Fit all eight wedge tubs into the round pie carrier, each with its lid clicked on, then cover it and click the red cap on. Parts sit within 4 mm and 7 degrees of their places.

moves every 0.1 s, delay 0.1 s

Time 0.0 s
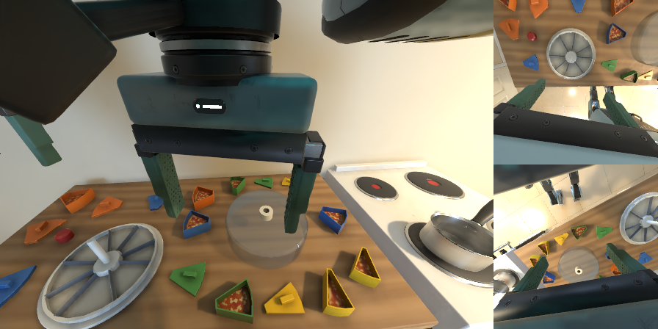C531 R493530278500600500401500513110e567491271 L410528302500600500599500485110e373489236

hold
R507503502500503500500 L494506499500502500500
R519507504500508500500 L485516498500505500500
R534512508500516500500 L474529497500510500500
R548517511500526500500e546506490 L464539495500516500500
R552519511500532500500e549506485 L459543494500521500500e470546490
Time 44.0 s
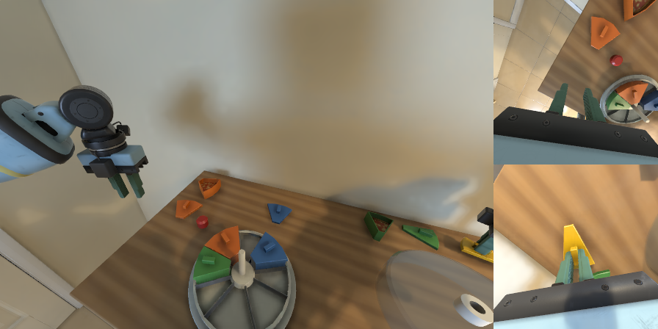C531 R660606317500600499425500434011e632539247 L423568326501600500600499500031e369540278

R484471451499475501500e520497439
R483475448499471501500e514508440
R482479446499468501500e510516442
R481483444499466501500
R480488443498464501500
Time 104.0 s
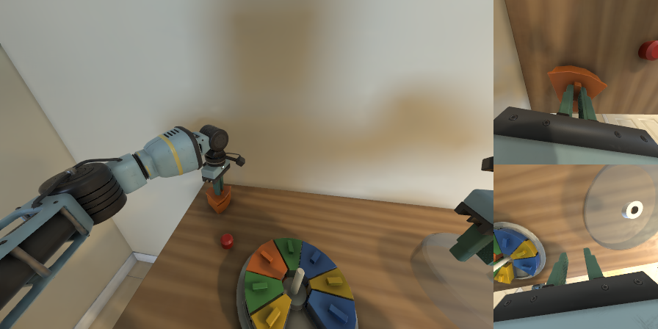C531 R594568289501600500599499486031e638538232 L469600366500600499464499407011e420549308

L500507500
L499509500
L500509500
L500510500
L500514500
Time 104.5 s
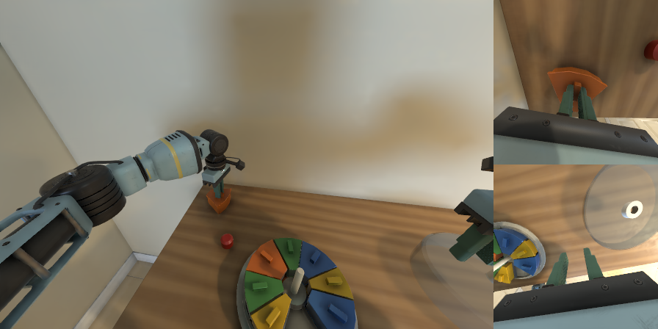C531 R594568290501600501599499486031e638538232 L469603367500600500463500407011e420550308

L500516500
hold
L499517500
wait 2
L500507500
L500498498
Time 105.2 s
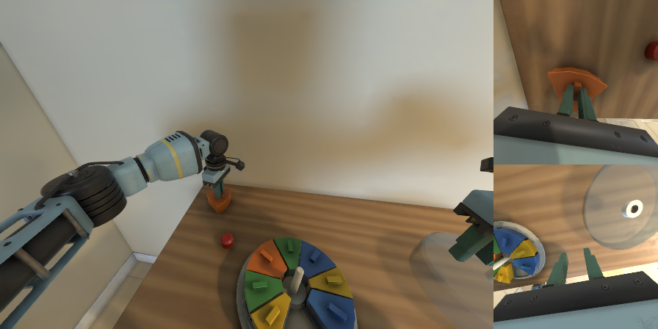C531 R594568290501600500599499486031e638538233 L469603367501600500463500407011e420551308

L504485492499503501500
L509472484500507501500
L518465470500515500500
L525465457500522500500e493483499
L529468451500528500500e496483499
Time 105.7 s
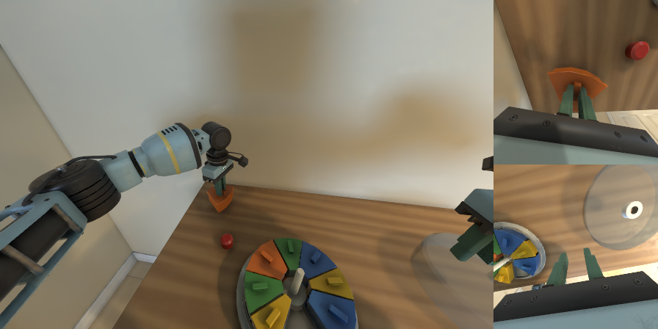C531 R594567289501600500599499486031e638538232 L474593359500600500453500412011e418547307

L529470449499532500500e501486500
L530473447499534500500e507489501
L531476446499535500500e511489501
L532478446500535500500e514479500
L533480445500533500500e519478500
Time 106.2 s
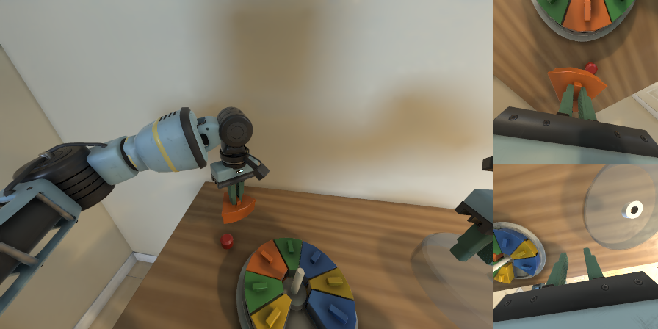C531 R594567289501600500599499486031e638538232 L490578331499600500412499453011e419539307

L533482444499529500500e523482500
L533484443499524500500
L533487443499516499500
L533490442499508499500
L533496443
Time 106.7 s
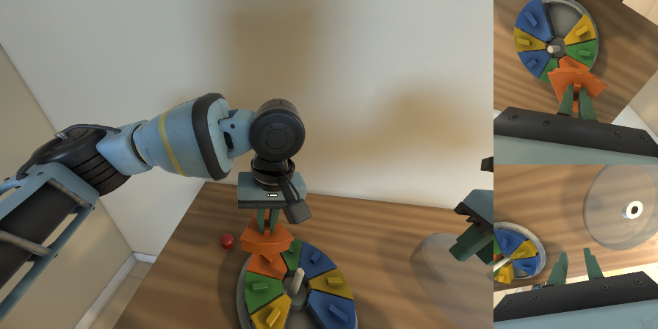C531 R594568290501600500599499486031e638538232 L507570301499600500400499500011e433530308

L532503445e542491493
L527518453500500500500
L521530463
L512534478
L504530492
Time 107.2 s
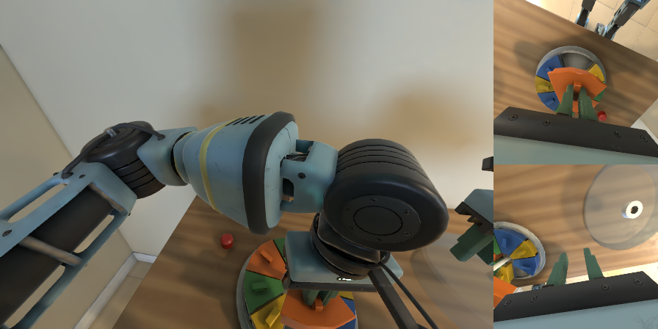C531 R594567289501600500599499486031e638538232 L523575275499600501400499502011e453529305

L501518499
hold
hold
hold
hold
L497510498
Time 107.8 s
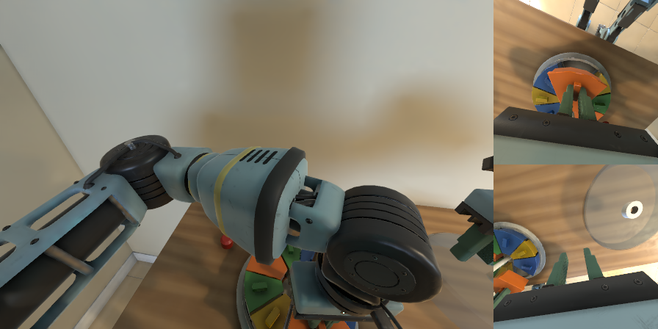C531 R594567289501600500599499486031e638538232 L524584273499600500400499502011e455534305

L494521496500501500500
L495529497
L498530499
L500524499e500510501
L500516499
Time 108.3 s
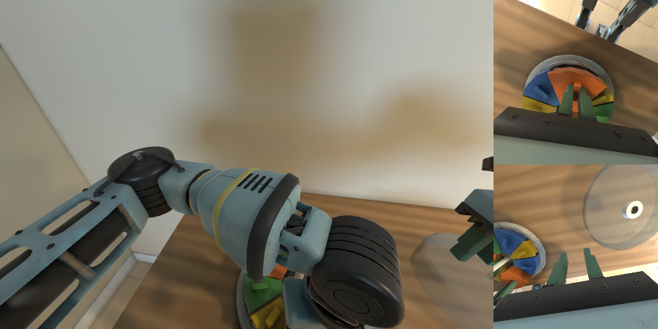C531 R594567289501600500599499486031e638538232 L523595272499600500400499503011e455541306

L500512500
L500511500
L500506500
hold
hold
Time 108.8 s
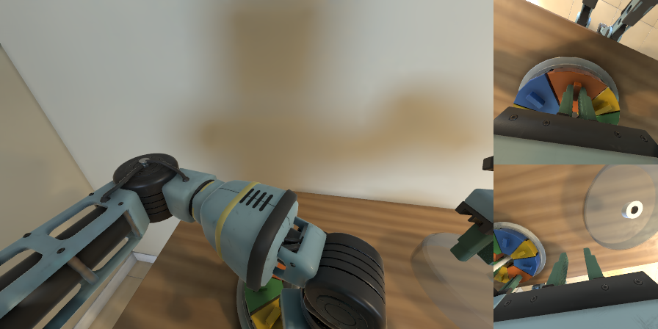C531 R594567289501600500599499486031e638538232 L523601271499600500400499503011e455543306

L500501500
L500499500
hold
L500499500500500500520
R500500500
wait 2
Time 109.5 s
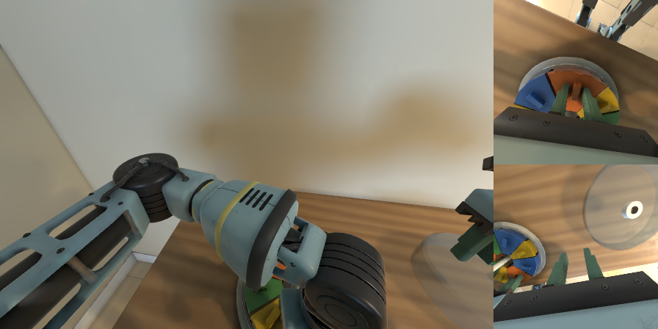C531 R594567289501600500599499486031e638538232 L522601271499600500400499503031e455543306

hold
hold
R514505502 L500490500
R530511503 L497481501
R547518504 L484479506
R558522506 L468482511
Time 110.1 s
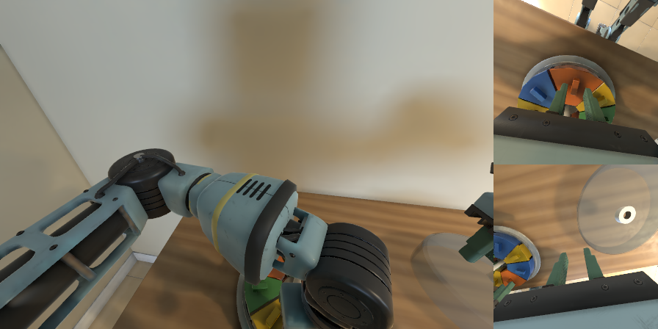C531 R603570290501600500599499486031e639540229 L521595272499600500400499503031e454541306

R562524507 L454483516
R560523506500500499535 L446483519e441490504
R550518505 L443483519e436489499
R536511504 L443483519500500500540
R519506502 L442483520500500501540
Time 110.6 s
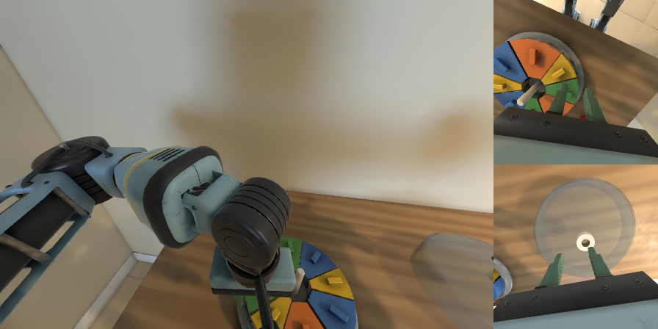C531 R633582294501600500599499485054e641544220 L495586280500600500400500503032e427536308

L441483519500500501540
L442483519500500501540
L443483519500500501540e439498471
L443482520500500501528e443498466
L443481520e447499462
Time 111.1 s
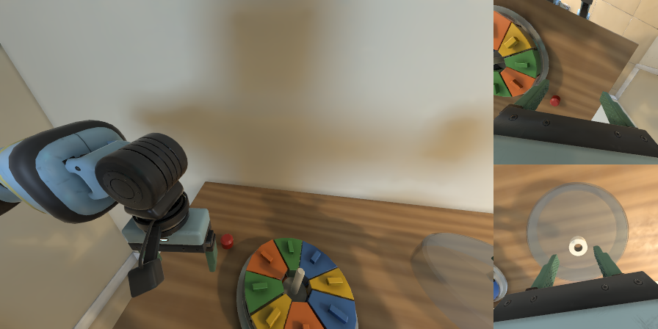C531 R636583294501600500599499485066e641544219 L464576290500600500400500503104e391535297

L443482519
R500500500 L445484518500500501500
L457489514
L469493510
L484497506
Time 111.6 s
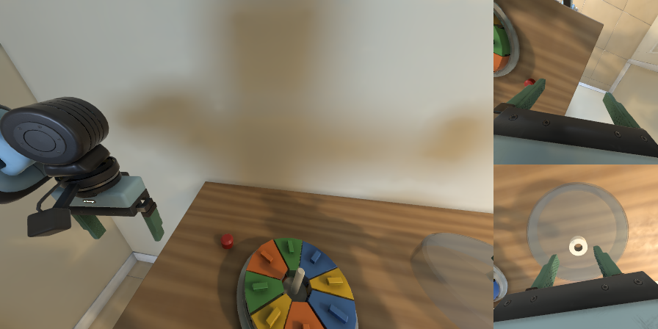C531 R636583294501600501599499485066e641544220 L437568299500600500400500503110e368537277

hold
hold
hold
hold
hold
R502510498
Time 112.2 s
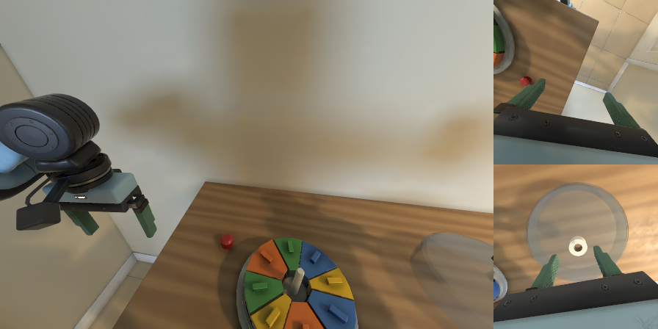C531 R636583294501600500599499485066e641544220 L434568299499600500400499503110e366537274

R504522497
R504529497
R502528498
R500522499
R500513500
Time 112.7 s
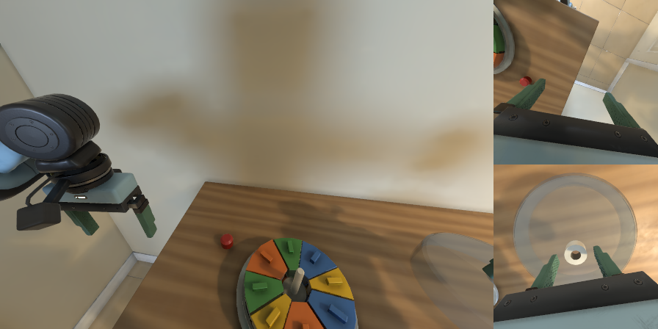C531 R637594294501600500599499485066e641546217 L434568299499600500400499503110e366537274

R500506500
hold
hold
R500501500500500500460 L500500500
R500501500500500500460
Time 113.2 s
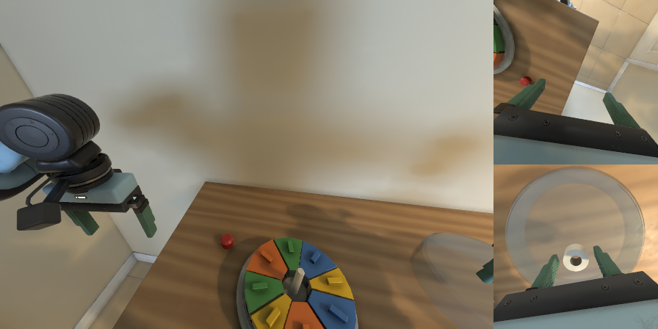C531 R637597294501600501599499485066e641547217 L434568300499600500400499503110e366537274

R501501500500500500460
R500501500500500500460
R500501500500500500490
R500501500500500500490
R500501500500500500490
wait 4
R496490500500499500500
R490479500500497500500
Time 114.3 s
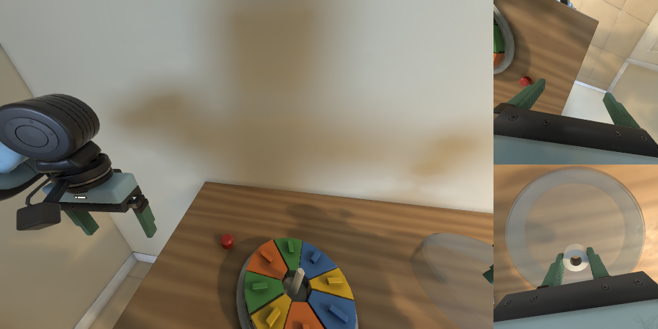C531 R637597294501600501599499485042e641547217 L434568299499600500400499503110e366537274

R474470501500491500500
R457467501500484500500e499491511
R446467501500478500500e498490515
R442470500500474500500e497492519
R440474500499471500500e495492526
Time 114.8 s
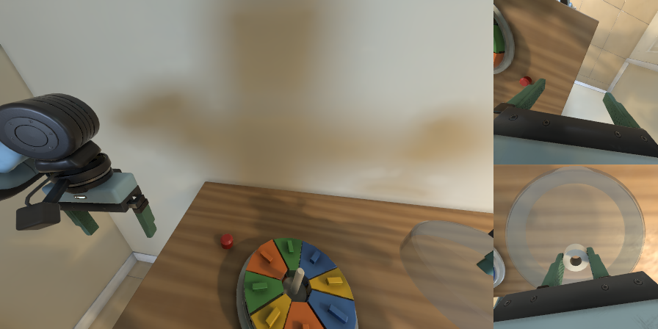C531 R620583293501600501600499508042e641543221 L434568299499600500400499503110e366537274

R439477501499469501500
R438479501500470501500
R437481500500471501500
R436483500500473500500e483488542
R436485500500477500500e478487545
